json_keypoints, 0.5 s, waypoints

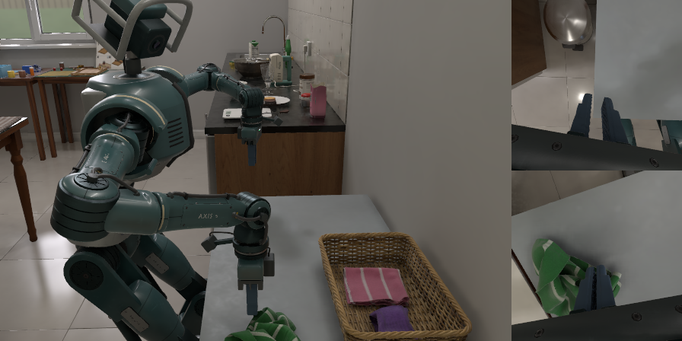R 315 -395 814, 0 -6 -100, 4 100 -6, 3. L 321 258 891, 0 0 -100, -18 -98 0, 16. Base. Camera 318 -1151 1395, 1 93 -36, 100 -1 -1
{"right": {"points": [314.3, -387.6, 933.4, 314.5, -406.0, 814.2, 315.3, -383.3, 812.9]}, "left": {"points": [320.7, 258.4, 1011.3, 317.4, 240.7, 891.3, 323.9, 275.7, 891.2]}, "base": [0.0, 0.0, 0.000]}

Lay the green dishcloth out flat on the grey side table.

{"right": {"points": [314.4, -384.4, 1063.6, 311.0, -401.7, 944.3, 319.3, -378.5, 943.2]}, "left": {"points": [333.0, 257.8, 1009.5, 329.2, 232.7, 889.5, 336.6, 282.7, 889.5]}}
